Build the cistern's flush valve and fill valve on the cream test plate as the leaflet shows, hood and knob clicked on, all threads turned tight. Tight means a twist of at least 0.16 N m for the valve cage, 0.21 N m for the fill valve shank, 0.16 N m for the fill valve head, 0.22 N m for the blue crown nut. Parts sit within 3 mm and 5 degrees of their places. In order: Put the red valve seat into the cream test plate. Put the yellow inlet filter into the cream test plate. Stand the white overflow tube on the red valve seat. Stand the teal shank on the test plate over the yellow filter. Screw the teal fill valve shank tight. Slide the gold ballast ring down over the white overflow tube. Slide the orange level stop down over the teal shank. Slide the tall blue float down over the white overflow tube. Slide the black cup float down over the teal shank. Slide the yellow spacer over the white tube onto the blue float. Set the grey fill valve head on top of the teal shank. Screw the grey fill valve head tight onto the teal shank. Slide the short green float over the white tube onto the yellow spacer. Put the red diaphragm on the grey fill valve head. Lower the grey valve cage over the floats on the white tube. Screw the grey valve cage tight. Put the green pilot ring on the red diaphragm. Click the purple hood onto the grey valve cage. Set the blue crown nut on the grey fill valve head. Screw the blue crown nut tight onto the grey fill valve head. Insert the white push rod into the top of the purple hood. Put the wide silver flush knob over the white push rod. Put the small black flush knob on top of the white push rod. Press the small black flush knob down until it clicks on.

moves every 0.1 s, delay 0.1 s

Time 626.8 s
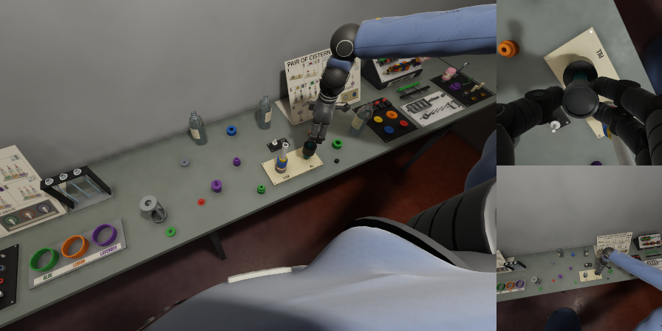C557 R565677403500600501476501403028t500474677i515524678m485524678e652549354 E479557

R498498497500547500500
R498498497500547500500
R498498497500548500500
R497498498499548500500
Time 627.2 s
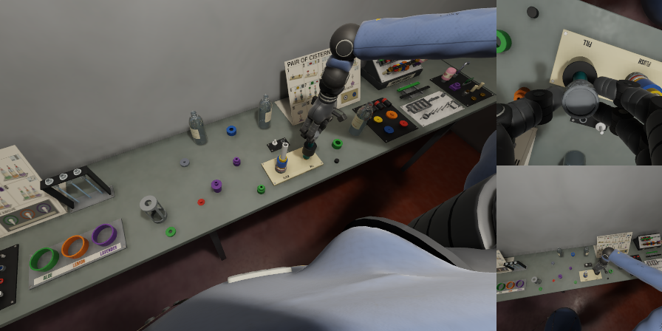C557 R565677403500600501418501443028t500474677i515524678m485524678e653551354 E479557

R497498498499548501500
R497498498500548501500e498487504
R497498498500547500500
R497498498500550500500
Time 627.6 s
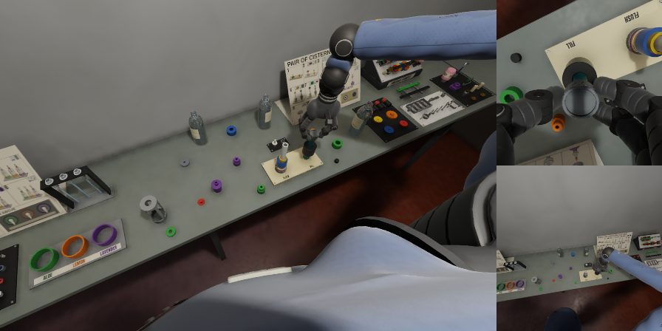C557 R565677403500600501400500510028t500474677i515524678m485524678e652551354 E479557

R497498498500549501500e501502499
R498498498500547501500
R498498499500547500500
R497498499500547500500e500504500
